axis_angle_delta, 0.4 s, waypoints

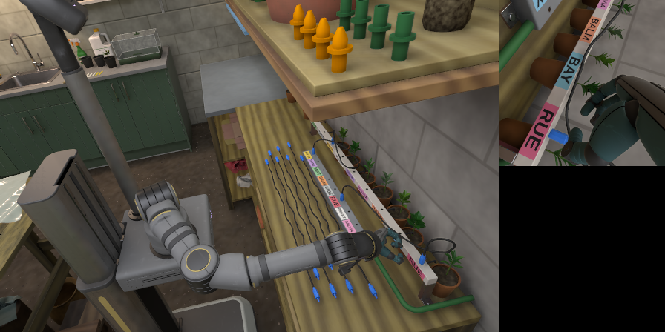R 668 -241 128, 74 -38 -55, 47 88 3, 11, tips 14 23 90, 14 56 91, 5 37 61. Base. Camera 288 -665 814, 5 80 -60, 98 -16 -13

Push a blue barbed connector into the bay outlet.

position: -1.9 12.8 7.3; rotation: 0.94 -0.07 0.33 14.0; gripper: 1.1; thumb: -0.1 0.0 0.0; index: 0.0 -0.1 0.0; middle: 0.0 0.1 0.0
